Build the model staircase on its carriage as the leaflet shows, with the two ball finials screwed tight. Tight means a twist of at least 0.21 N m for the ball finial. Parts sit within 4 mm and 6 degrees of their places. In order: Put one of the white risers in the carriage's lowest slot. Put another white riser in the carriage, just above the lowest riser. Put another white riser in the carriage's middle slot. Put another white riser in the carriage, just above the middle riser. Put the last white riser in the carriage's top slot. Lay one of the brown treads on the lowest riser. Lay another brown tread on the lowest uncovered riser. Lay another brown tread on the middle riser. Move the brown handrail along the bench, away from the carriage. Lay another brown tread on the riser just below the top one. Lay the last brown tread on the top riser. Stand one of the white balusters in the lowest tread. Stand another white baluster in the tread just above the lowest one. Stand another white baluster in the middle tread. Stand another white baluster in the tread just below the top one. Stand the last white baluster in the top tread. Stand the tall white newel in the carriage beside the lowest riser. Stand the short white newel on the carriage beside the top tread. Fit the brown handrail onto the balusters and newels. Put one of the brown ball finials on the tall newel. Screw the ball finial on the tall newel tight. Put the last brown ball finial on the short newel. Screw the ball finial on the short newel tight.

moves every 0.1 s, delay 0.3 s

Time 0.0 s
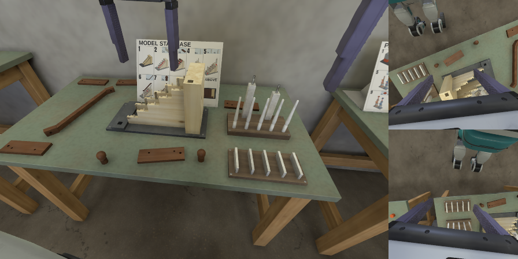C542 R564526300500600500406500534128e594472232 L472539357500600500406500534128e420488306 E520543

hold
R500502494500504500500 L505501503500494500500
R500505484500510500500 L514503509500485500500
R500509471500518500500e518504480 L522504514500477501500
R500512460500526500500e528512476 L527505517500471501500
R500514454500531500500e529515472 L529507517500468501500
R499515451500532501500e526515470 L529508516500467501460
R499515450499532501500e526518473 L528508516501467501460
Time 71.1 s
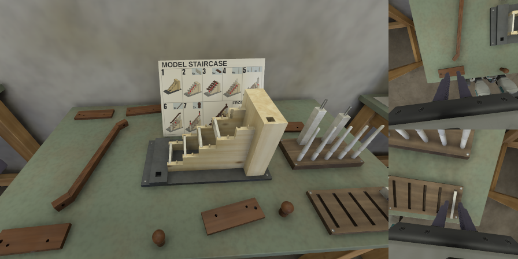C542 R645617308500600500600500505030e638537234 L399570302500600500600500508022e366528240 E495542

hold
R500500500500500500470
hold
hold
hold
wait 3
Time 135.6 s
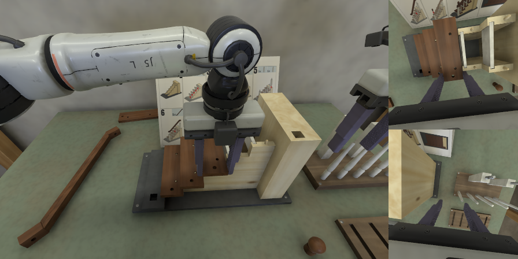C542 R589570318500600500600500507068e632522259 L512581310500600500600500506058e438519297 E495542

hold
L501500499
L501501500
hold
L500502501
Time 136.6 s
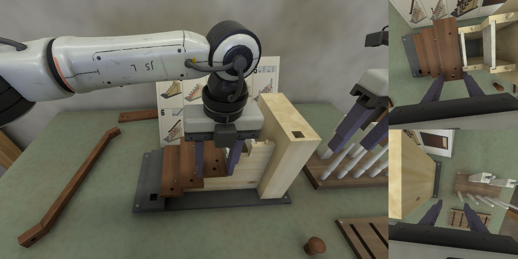C542 R589570318500600500600500507068e632522259 L512582310500600500600500506058e438520297 E495542

L500505500
L500503500500501500510
hold
hold
hold
hold
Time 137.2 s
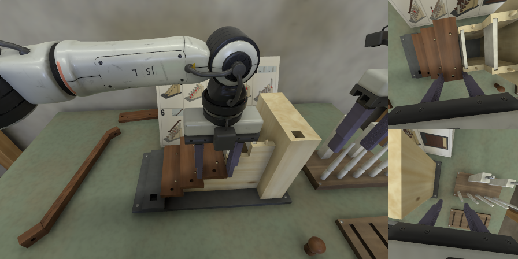C542 R589570318500600500600500507068e632522259 L512584310500600500600500505058e438520297 E495542

hold
hold
hold
L497491500
L492483498500500500482
L477477495500501500500
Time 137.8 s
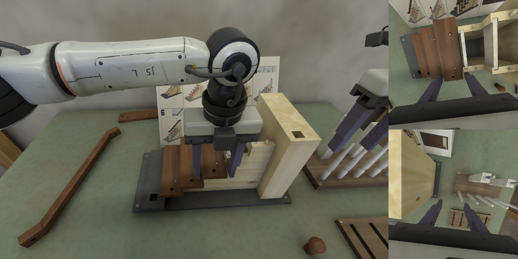C542 R589570318500600500600500507068e632522259 L512584310500600500600500505068e438521297 E495542

L460475492500502500500
L450474491500502500500
L445475490500502501500
L441481496499503501500
L439491504499503501500
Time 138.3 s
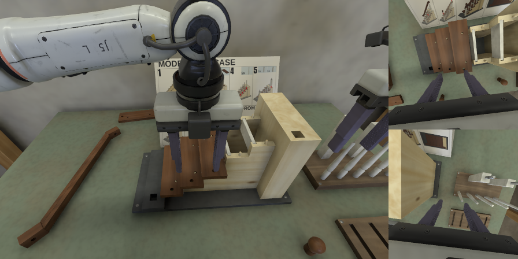C542 R589570318500600500600500507068e632522259 L499573307501600501600499503057e428516295 E495542

L441505513499503501500
L444516521499503501500
L448524526499503501500
L451529528500503501500
L452530529500503500500
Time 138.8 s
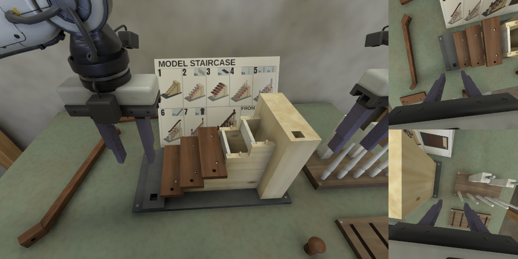C542 R589570318500600500600500507068e632522259 L468569310501600501600499498050e401517285 E495542

L452529530500502500500
L453530530501502501500
L453530529501503501500
L453529529e492510492
L455528528501502501500e496507496
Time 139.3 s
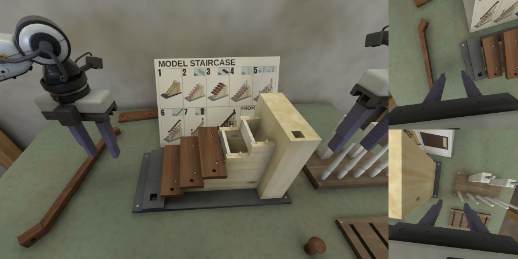C542 R589570318500600500600500507068e632522259 L441585325501600500600499493050e386528276 E495542

L464523524501502501500
L474519518501502500500
L487516510
L495515504
L499509502
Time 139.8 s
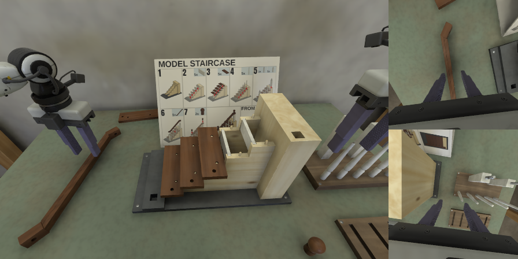C542 R589570318500600500600500507068e632522259 L418600339500600500599500488050e383534273 E495542

hold
hold
hold
L500500500
hold
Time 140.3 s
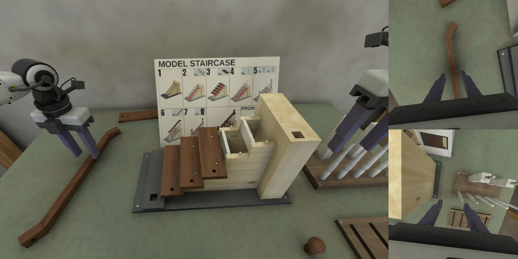C542 R589570318500600500600500507068e632522259 L415605341500600500599500488050e383536273 E495542

hold
L500501500
L500503500
L500505500
L501506500
L501505500
L500505500
L500505500
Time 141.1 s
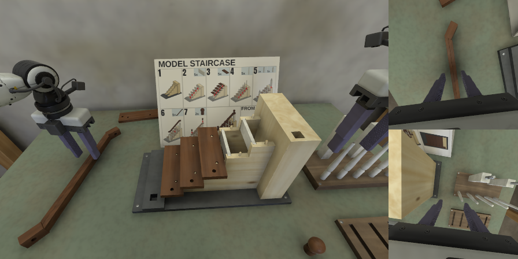C542 R589570318500600500600500507068e632522259 L415606341500600500599500488050e383537273 E495542

L500505500
L500505500
L500505500
L500505500
L500505500
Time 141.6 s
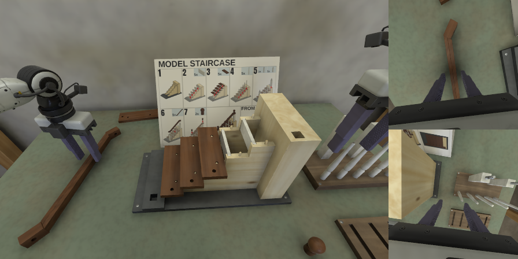C542 R589570318500600500600500507068e632522259 L415609341500600500599500488050e383538273 E495542

L500505500
L501505500
L501505500
L500504500
L500503500
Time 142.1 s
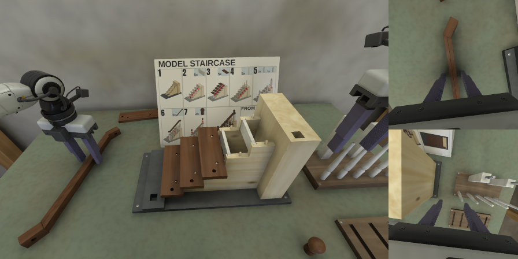C542 R589570318500600500600500507068e632522259 L415611341500600500599500488050e383539273 E495542

hold
hold
L500500500500500500460
L500500500500500500460
L500500500500500500460
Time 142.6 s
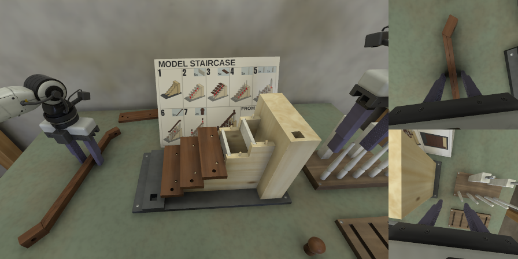C542 R589570318500600500600500507068e632522259 L416613341500600500599500488050e384540273 E495542

L500500500500500500465
hold
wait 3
L499492500
L496486500500499500500
L485485500500494500500
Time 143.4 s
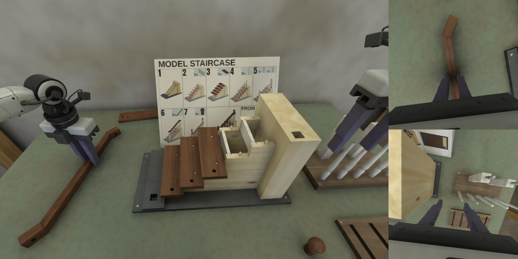C542 R589570318500600500600500507068e632522259 L416613341500600500599500488021e384540273 E495542

L472490501500488500500
L459493502500483500500
L453495502500480500500
L458498502500482500500
L469501501500487501500
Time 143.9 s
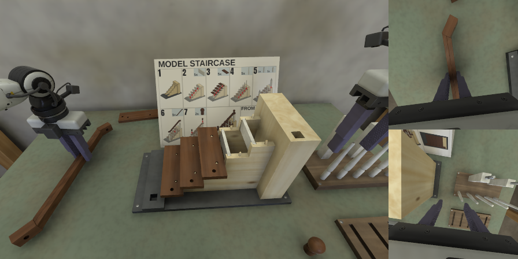C542 R589570318500600500600500507068e632522259 L409608341500600501600500497021e381538271 E495542

L483506501500493501500
L493510500500497501500
L498508500
L500503500500500500500
hold
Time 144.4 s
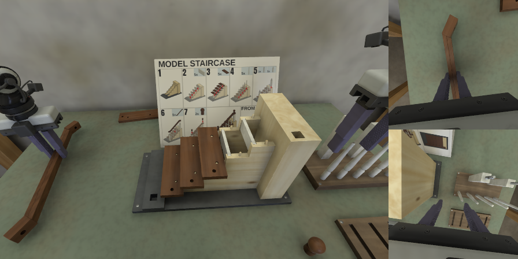C542 R589570318500600500600500507068e632522259 L390608342500600501597500524021e379538268 E495542

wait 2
L500501500
L500503500
L501505500
L501504500
L500504500
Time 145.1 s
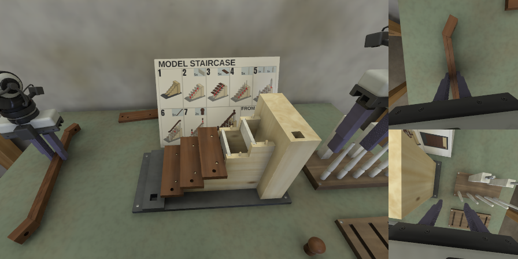C542 R589570318500600500600500507068e632522259 L390610342500600501597500525021e379539268 E495542

L500504500
L500505499
L500504499
L500505500
L500506500
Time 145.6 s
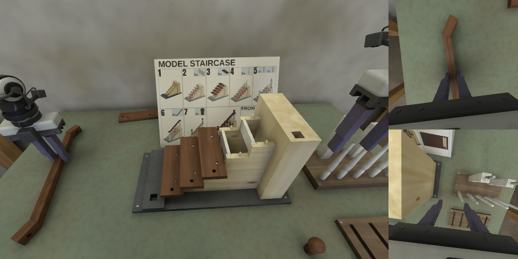C542 R589570318500600500600500507068e632522259 L390613342500600501597500525021e379540268 E495542

L500500500
hold
hold
hold
hold
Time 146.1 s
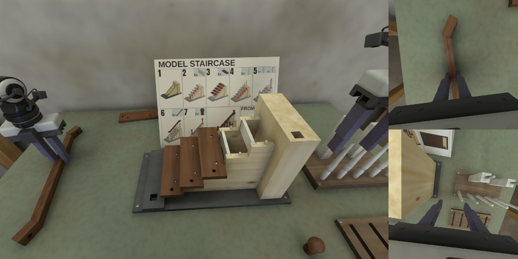C542 R589570318500600500600500507068e632522259 L390613342500600501597500525021e379540268 E495542

hold
L500500500500500500512
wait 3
L500497500
L500490500
L501482501500500500514
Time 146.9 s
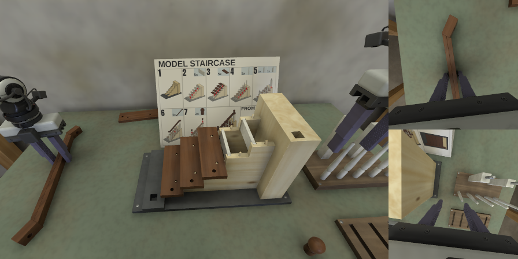C542 R589570318500600500600500507068e632522259 L390613342500600501597500525033e379540268 E495542

L503478503501500500500
L508478510504500501500
L516480522508500502500
L525481534512501503500
L532482543515501504500
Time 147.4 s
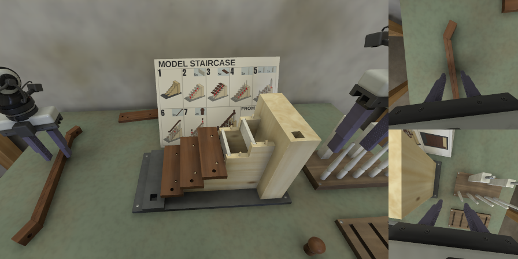C542 R589570318500600500600500507068e632522259 L390607343500600501597500525047e379537268 E495542

L535483549518501504500
L537487551519501504500
L538492551519501504500
L538498552519501505500
L537504551519501505500
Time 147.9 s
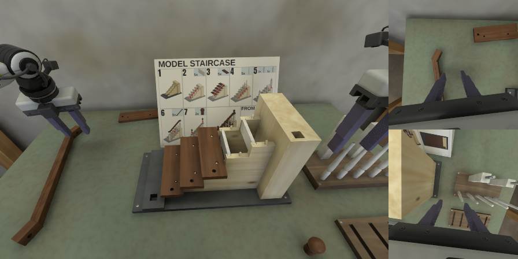C542 R589570318500600500600500507068e632522259 L404596362494597525597500524047e384535274 E495542

L537510550519501504500
L536514548519501504500
L533514545518500504500
L528513538515500503500
L520510527511501503500
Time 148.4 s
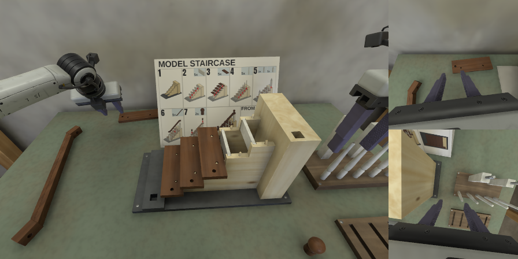C542 R589570318500600500600500507068e632522259 L425596390488582557598500522047e398539286 E495542

L512506516507501502500
L504504507
hold
hold
hold
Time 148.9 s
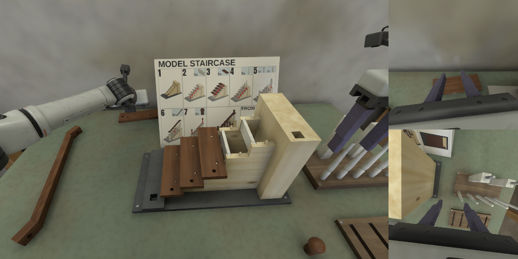C542 R589570318500600500600500507068e632522259 L439601408484565574598500521047e414546293 E495542

L500500500
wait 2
L499505504501500500500
L498510508
L498513510
L498513510500501500500
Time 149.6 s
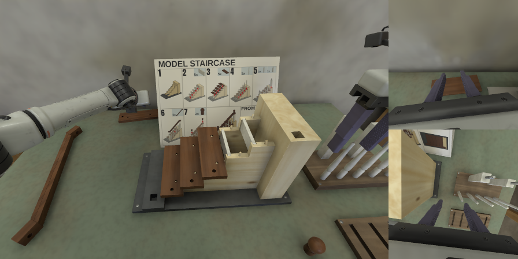C542 R589570318500600500600500507068e632522259 L439602408484565575598500521047e414547293 E495542

L498513510
L498512509
L499507503
L499503496
L496501489500500501500
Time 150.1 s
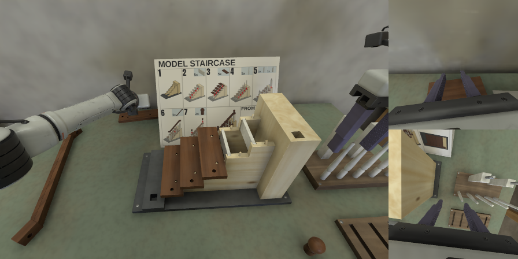C542 R589570318500600500600500507068e632522259 L438608413485564575598499520047e421550294 E495542

L496501483e475496493
L494501477e469494490
L494501471
L494501469
L494502469
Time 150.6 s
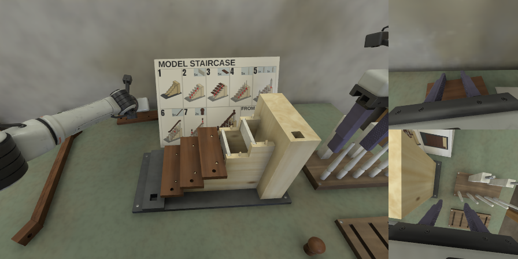C542 R589570318500600500600500507068e632522259 L437610410485564575598500520047e417550293 E495542

L493501469
L493501468
L493502469
L494501469
L493501469
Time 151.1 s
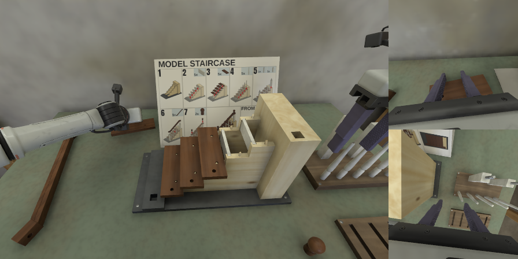C542 R589570318500600500600500507068e632522259 L433610394485564575598500520047e399549285 E495542

L493502469e480498482
L493502469e482496483
L494502469e483497483
L495502473e486498485
L495502479
